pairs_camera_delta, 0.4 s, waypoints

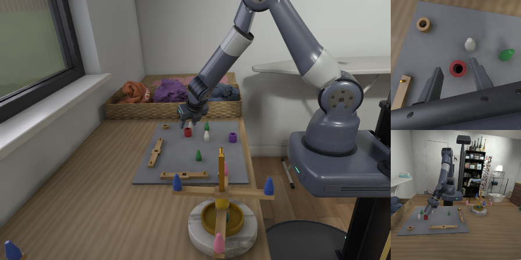R -31 -26 1091, -22 52 82, 89 -24 39, 46. Camera 524, -5 -90 -44

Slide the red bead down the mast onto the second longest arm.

position x=+0 y=+27 z=+20
